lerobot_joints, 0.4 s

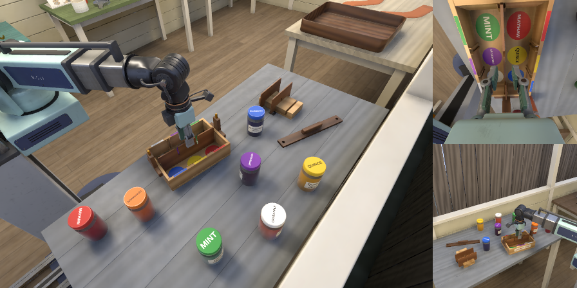R joints 65 95 55 55 0 -95 -54, 285 -516 95, 0 0 -100, -20 -98 0, 28. Torso joints 601. Base. Camera 10 -925 621, 46 46 -76, 66 -75 -6
{"j1.pos": 65.4, "j2.pos": 95.2, "j3.pos": 54.9, "j4.pos": 54.9, "j5.pos": -0.3, "j6.pos": -95.2, "j7.pos": -53.6, "grip.pos": 29, "t1.pos": 600.5, "forward.pos": 0.0, "left.pos": 0.0, "turn_left.pos": 0.0}

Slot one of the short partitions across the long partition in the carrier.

{"j1.pos": 59.2, "j2.pos": 100.7, "j3.pos": 80.2, "j4.pos": 80.2, "j5.pos": -0.3, "j6.pos": -100.6, "j7.pos": -50.1, "grip.pos": 29, "t1.pos": 600.5, "forward.pos": 0.0, "left.pos": 0.0, "turn_left.pos": 0.0}
